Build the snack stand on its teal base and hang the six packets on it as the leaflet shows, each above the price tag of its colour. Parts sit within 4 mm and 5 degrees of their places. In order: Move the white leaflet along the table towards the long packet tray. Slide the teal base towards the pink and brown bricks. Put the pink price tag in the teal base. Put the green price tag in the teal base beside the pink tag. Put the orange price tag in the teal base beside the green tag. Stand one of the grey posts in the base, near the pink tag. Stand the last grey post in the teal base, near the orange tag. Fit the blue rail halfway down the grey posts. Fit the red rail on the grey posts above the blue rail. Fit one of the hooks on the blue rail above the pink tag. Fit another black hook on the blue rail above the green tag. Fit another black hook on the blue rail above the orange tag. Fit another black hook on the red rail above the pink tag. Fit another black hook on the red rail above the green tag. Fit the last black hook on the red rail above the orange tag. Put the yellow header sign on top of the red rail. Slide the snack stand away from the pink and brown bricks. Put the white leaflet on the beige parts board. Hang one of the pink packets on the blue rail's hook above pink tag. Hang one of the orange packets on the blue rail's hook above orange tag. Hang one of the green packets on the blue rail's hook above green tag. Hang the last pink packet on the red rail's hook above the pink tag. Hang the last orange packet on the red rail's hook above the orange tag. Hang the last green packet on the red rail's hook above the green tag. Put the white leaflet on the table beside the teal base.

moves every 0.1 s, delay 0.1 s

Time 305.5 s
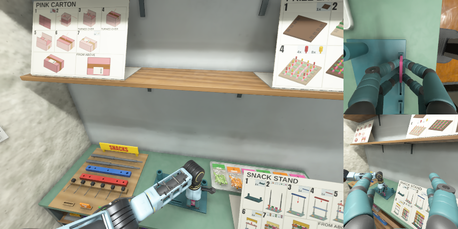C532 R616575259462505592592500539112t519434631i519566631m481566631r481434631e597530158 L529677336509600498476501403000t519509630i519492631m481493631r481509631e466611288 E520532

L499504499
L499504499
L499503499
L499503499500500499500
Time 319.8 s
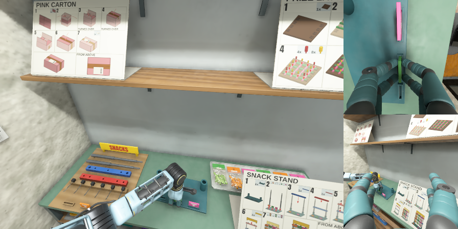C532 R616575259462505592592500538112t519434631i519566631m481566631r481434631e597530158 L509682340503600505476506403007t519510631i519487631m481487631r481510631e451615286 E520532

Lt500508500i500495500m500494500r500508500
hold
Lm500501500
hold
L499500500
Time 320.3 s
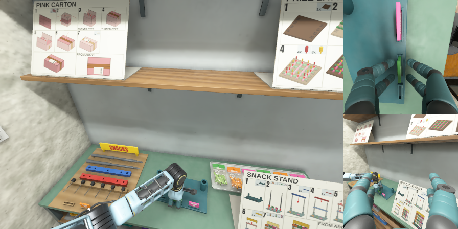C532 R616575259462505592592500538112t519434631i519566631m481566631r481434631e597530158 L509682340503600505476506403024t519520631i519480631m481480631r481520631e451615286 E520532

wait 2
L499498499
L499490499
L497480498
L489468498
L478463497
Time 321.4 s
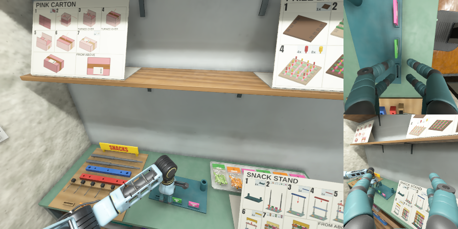C532 R616575259461505592592500539112t519434631i519566631m481566631r481434631e597530158 L496669339503600505477506403024t519520631i519480631m481480631r481520631e437615284 E520532

L424500497
L425500498498498501500
L425500497
L425500497499498501500
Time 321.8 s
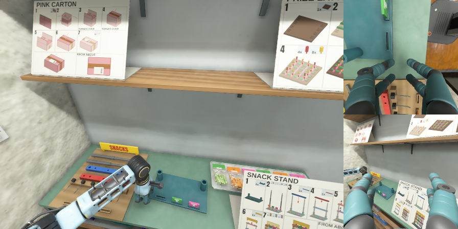C532 R616575259461505592592500539112t519434631i519566631m481566631r481434631e598530158 L470668338503600504479505402024t519520631i519480631m481480631r481520631e418611277 E520532

L425499497499498501500
L425499497
L426499497499499501500
L426499497499499501500
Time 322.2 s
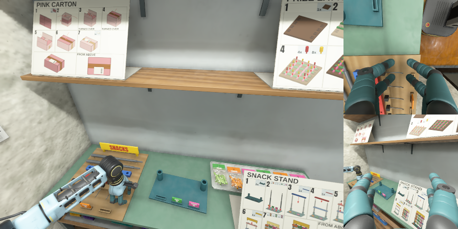C532 R616574259461505592592500539112t519434631i519566631m481566631r481434631e598530158 L443668337502600503481503402024t519520631i519480631m481480631r481520631e402602270 E520532

L427499497499498501500
L427500497499498501500
L429502497499498501500
L434505497
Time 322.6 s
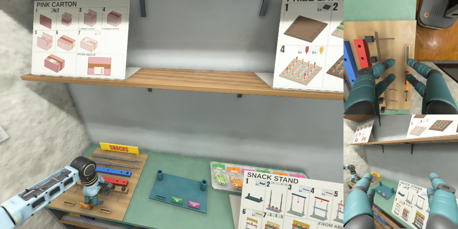C532 R616574259461505592592500539112t519434631i519566631m481566631r481434631e598530158 L416668335502600502483502402024t519520631i519480631m481480631r481520631e393593264 E520532

L452513498
L473519498
L489516499
hold
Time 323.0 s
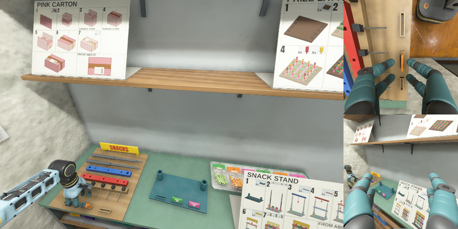C532 R617574259462505592592499539112t519434631i519566631m481566631r481434631e598530158 L397672335502600501484502401024t519520631i519480631m481480631r481520631e392591262 E520532

L500503500500499501500
hold
L501500499
hold
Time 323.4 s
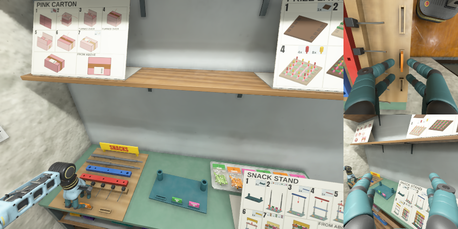C532 R616574259462505592592500538112t519434631i519566631m481566631r481434631e598530158 L396674335501600501484501401024t519520631i519480631m481480631r481520631e392592263 E520532

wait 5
L501500500
hold
hold
hold
L501507499
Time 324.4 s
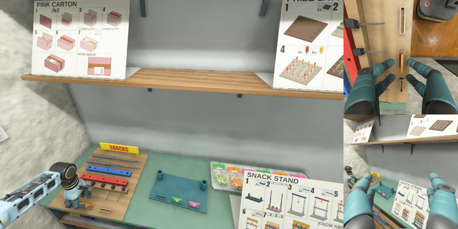C532 R616574259462505592592500538112t519434631i519566631m481566631r481434631e598530158 L397675335501600501484501401024t519520631i519480631m481480631r481520631e392592263 E520532

L501515498
L502520498
L502520499500500501500
L502513499
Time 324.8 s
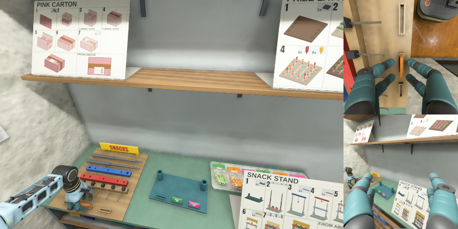C532 R616574259462505592592500538112t519434631i519566631m481566631r481434631e598530158 L397680334501600501484501401024t519520631i519480631m481480631r481520631e394594263 E520532

L500506499
L500501499500500500500
hold
hold
hold
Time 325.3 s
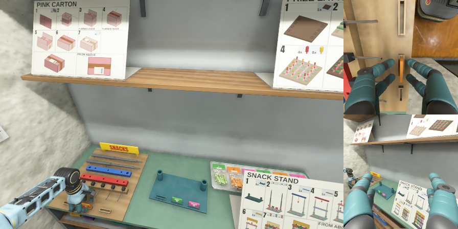C532 R616574259462505592592500538112t519434631i519566631m481566631r481434631e598530158 L397682334500600501484501401024t519520631i519480631m481480631r481520631e395596264 E520532

Lt500494499i500505500m500505500r500496500
hold
Lt500494500m500505500
Lt500495500i500505500m500505500r500496500
Lt500496500i500505500m500505500r500496500
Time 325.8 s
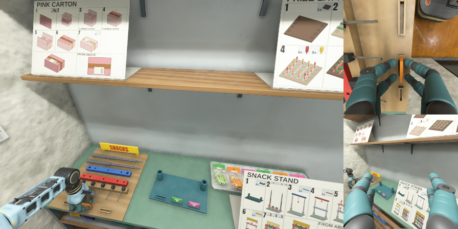C532 R616574259462505592592500538112t519434631i519566631m481566631r481434631e598530158 L397682334500600501484501401013t519514631i519484631m481485631r481516631e395596264 E520532

Lt500495500m500505500r500496500
Lt500495500i500505500m500505500r500496500
Lt500495500i500505500m500505500r500496500
Lt499500500i500505500m500501500r500496500
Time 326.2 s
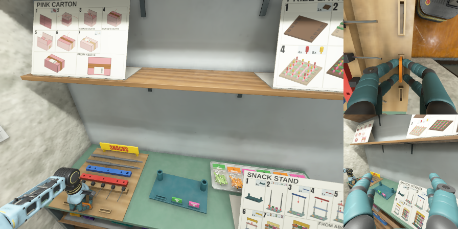C532 R616574259462505592592500538112t519434631i519566631m481566631r481434631e598530158 L397682334500600501484501401004t519509631i519489631m481490631r481512631e395596264 E520532

Li500499500r500496501
Lt500498499i500502499m500502499r500501500
Lt500491496i500510495m500511495r500492496
Lt500486493i500520490m500520490r500484491
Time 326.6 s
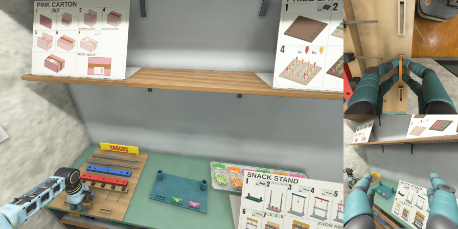C532 R616574259462505592592500538112t519434631i519566631m481566631r481434631e598530158 L397682334500600501484501401004t518509631i519490631m481490632r481510631e395596264 E520532

Lt500483491i500525486m500525486r500477487
Li500524487
Lt500484492
Lm500523487
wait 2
L500493499
L500486500
L501475500
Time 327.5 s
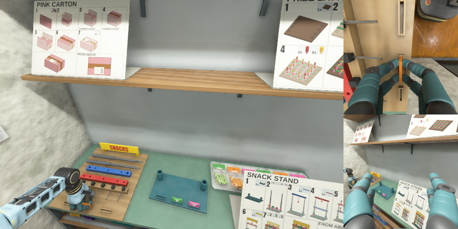C532 R616574259462505592592500538112t519434631i519566631m481566631r481434631e598530158 L397682334500600501484501401000t518508631i519492631m481492631r481508630e395595264 E520532

L505468500e487481498
L521468502500501500500
L539474504
L555484506499502500500
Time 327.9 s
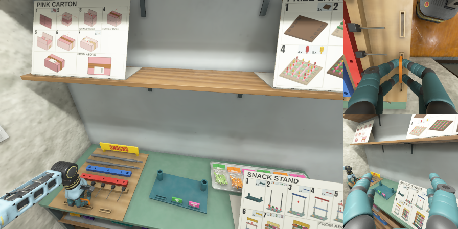C532 R616574259462505592592500539112t519434631i519566631m481566631r481434631e598530158 L400672335500600501484501401000t518508630i519492631m481492631r481508630e391590263 E520532

L564492507
L568497508499502499500
L569499508
L569500507500502499500
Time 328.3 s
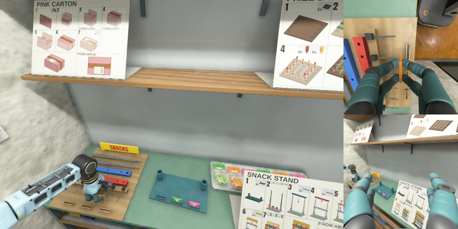C532 R616574259462505592592500538112t519434631i519566631m481566631r481434631e598530158 L421668337499600500482500402000t518508630i519492631m481492631r481508630e395593268 E520532

L569499507
L569499507500502499500
L569499508500502499500
L568499508
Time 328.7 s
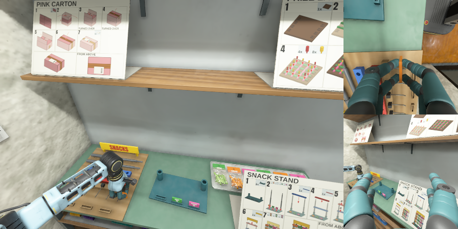C532 R616574259462505592592500538112t519434631i519566631m481566631r481434631e598530158 L446668340500600500480500402000t518508630i519492631m481492631r481508630e406603276 E520532

L568499508501502500500
L568499507501502500500
L565501506500502499500
L554508505500502497500
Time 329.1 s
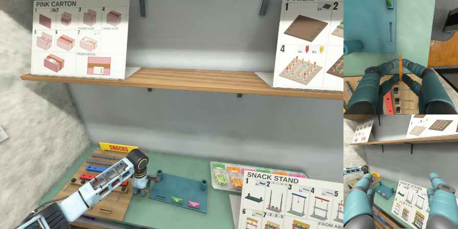C532 R616574259462505592592500538112t519434631i519566631m481566631r481434631e597530158 L471668343499600499478499402000t518507630i519491631m481492631r481508630e423610284 E520532

L540517504499501494500
L521524502499501493500
L507525501499500493500
L499517500500500495500
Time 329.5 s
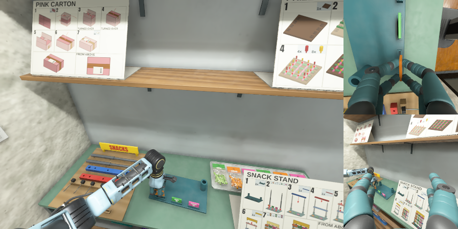C532 R616574259462505592592500538112t519434631i519566631m481566631r481434631e597530158 L488673345504600498476499403000t518507630i519491631m481492631r481508630e436612288 E520532

hold
hold
hold
hold
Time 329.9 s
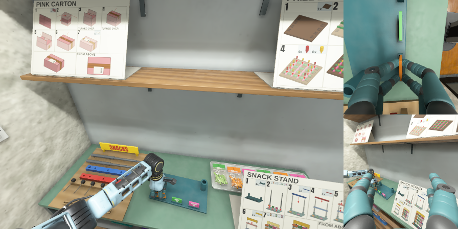C532 R616574259462505592592500538112t519434631i519566631m481566631r481434631e597530158 L488677346508600497476500403000t518507630i519491631m481492631r481508630e436612287 E520532

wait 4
Lt501485493i499524486m499523487
L498500499
hold
hold
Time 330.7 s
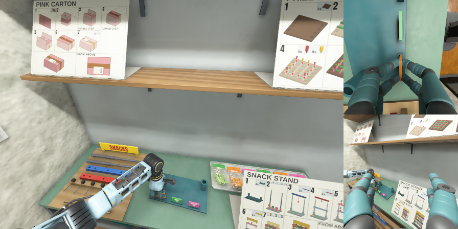C532 R616574259462505592592500538112t519434631i519566631m481566631r481434631e597530158 L488677346508600498476500403000t519507630i519491631m481492631r481508630e436612287 E520532

hold
L499501500501500500500
L499502500502500500500
L498503500503500500500
L498504500
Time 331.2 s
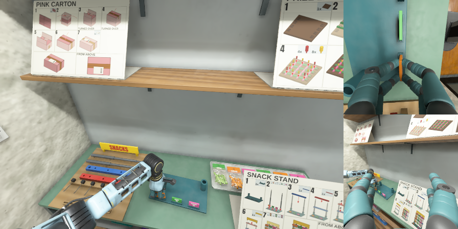C532 R616574259462505592592500538112t519434631i519566631m481566631r481434631e597530158 L488677346508600499476501403000t519507630i519491631m481492631r481508630e436613287 E520532

L498505500
L499500500
hold
L498500500
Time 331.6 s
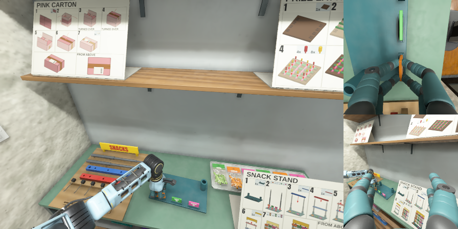C532 R616574259462505592592500538112t519434631i519566631m481566631r481434631e597530159 L488678346508600501476503403000t519507630i519491631m481492631r481508630e435613287 E520532

hold
hold
hold
hold
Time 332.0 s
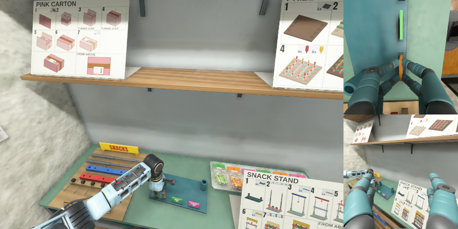C532 R616574259462505592592500538112t519434631i519566631m481566631r481434631e597530158 L488677346508600500476502403000t519507630i519491631m481492631r481508630e435613287 E520532

L498501499501499500500
L498503499502498499500
L498504499
L498505499
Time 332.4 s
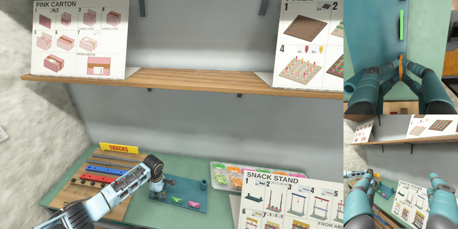C532 R616574259462505592592500539112t519434631i519566631m481566631r481434631e597530158 L488678346509600502477504403000t519507630i519491631m481492631r481508630e435613286 E520532

L499500500500500500500
L498500500
L498500500
hold
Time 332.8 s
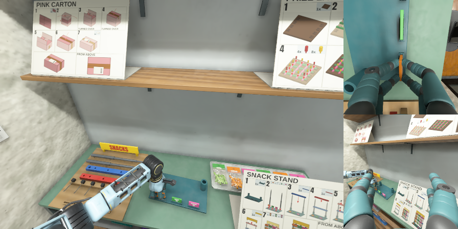C532 R616574259462505592592500538112t519434631i519566631m481566631r481434631e597530158 L488677346508600502478504403000t519507630i519491631m481492631r481508630e435613286 E520532

hold
hold
hold
L498502499501500499500
L498503499
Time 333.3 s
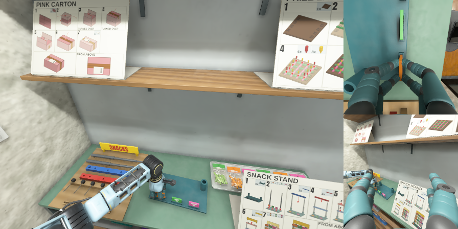C532 R616574259462505592592500538112t519434631i519566631m481566631r481434631e597530158 L488677346508600502478504403000t519507630i519491631m481492631r481508630e434613286 E520532

L498504499
L498505499
L499500500
hold
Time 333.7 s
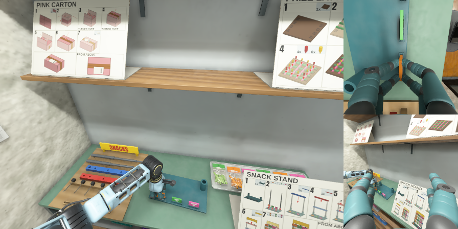C532 R616574259462505592592500538112t519434631i519566631m481566631r481434631e597530158 L488678346509600504478505403000t519507630i519491631m481492631r481508630e434613286 E520532

hold
hold
hold
Lt500486494
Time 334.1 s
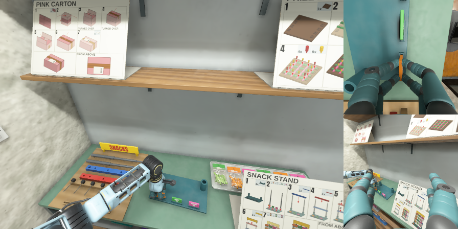C532 R616574259462505592592500538112t519434631i519566631m481566631r481434631e597530158 L488677346509600503478505403000t519507630i519491631m481492631r481508630e434613286 E520532

hold
L499501499
L499502499501501500500
L499503499
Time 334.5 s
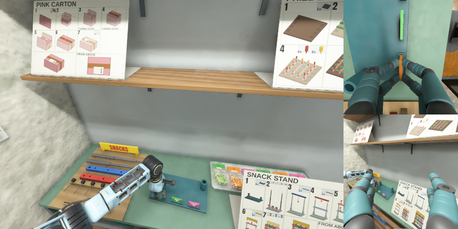C532 R616574259462505592592500538112t519434631i519566631m481566631r481434631e597530158 L488677346509600503478505403000t519507631i519491631m481492631r481508630e434613286 E520532

L499504500
L498506500
L498507500
L499500500
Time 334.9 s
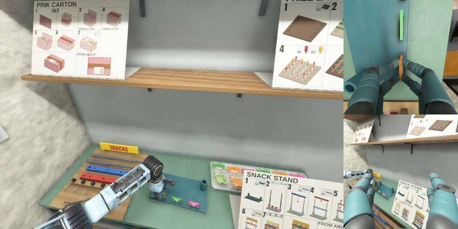C532 R616574259462505592592500538112t519434631i519566631m481566631r481434631e597530158 L488678346509600504477506403000t519507631i519491631m481492631r481508630e434613286 E520532

hold
hold
hold
hold
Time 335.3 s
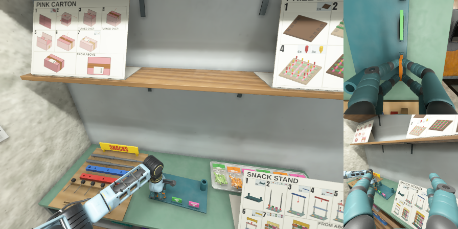C532 R616574259462505592592500539112t519434631i519566631m481566631r481434631e597530158 L488677346509600504477506403000t519507631i519491631m481492631r481508630e434613286 E520532

hold
L499501500
L498503500500499499500
L498504500
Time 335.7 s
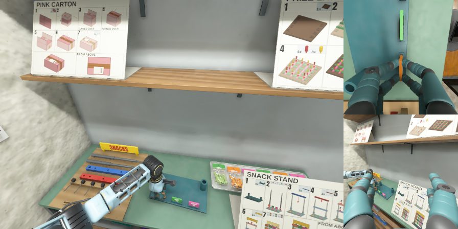C532 R616574259462505592592500538112t519434631i519566631m481566631r481434631e597530158 L488678346509600504477506403000t519507631i519491631m481492631r481508630e434613286 E520532

hold
L498505500
hold
hold
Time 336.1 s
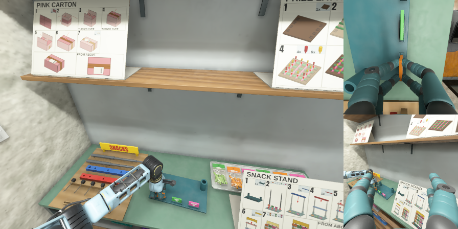C532 R616574259462505592592500538112t519434631i519566631m481566631r481434631e597530159 L488678346509600504478506403000t519507631i519491631m481492631r481508630e434613286 E520532

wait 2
L498504500
L499502499
L498502499
L498502500
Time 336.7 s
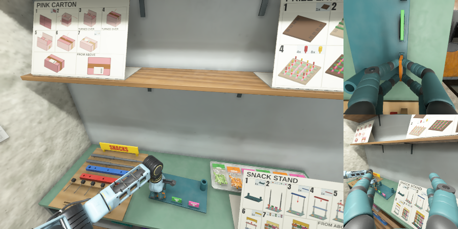C532 R616574259462505592592500538112t519434631i519566631m481566631r481434631e597530158 L488678346509600504478506403000t519507631i519491631m481492631r481508630e434613286 E520532

L497501500
L498501500
L499499501i500525485m500523488
L499498500
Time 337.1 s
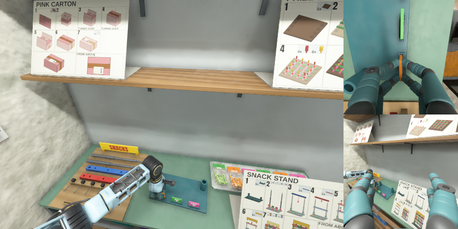C532 R616574259462505592592500539112t519434631i519566631m481566631r481434631e597530158 L487678346509600504478506403000t519507631i519491631m481492631r481508630e434613285 E520532

L499499499
L499501499
L499503499
L499503499
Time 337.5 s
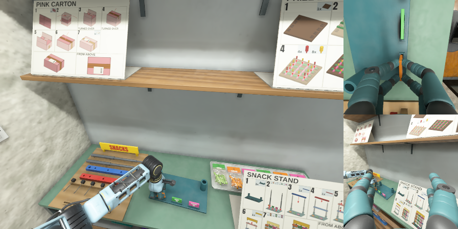C532 R616574259462505592592500538112t519434631i519566631m481566631r481434631e597530158 L488678346509599504478506403000t519507631i519491631m481492631r481508630e434613285 E520532

L499503499
L499504499500500499500
L499504499500500497500
L499503500500501496500
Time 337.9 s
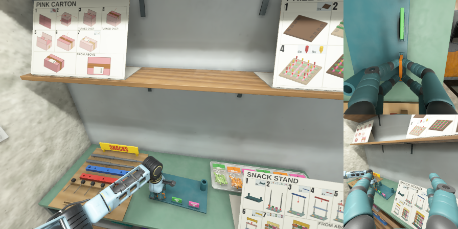C532 R616574259462505592592500538112t519434631i519566631m481566631r481434631e597530158 L488679346510599504478506403000t519508631i519491631m481492631r481508630e434613285 E520532

L499502500500501496500
L499502500500502496500
L499503500500502496500
L499504500500502496500
